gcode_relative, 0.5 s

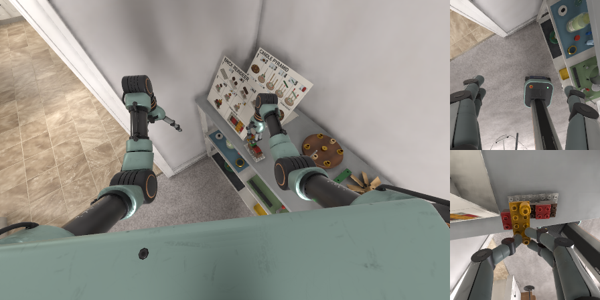R 568 -191 115, -9 14 -99, -92 -40 2, 4, tips 0 -12 145, 12 8 146, -12 10 147. L 577 227 232, 0 0 -100, 0 -100 0, 126, tips 0 75 145, 12 -74 147, -12 -74 147. Base. Camera 118 -7 817, 49 -5 -87, -10 -99 0

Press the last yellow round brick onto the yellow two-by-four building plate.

T1 G91 G1 X0.0 Y-0.6 Z-3.0 A0.0 B0.0 C0.0 S0.0
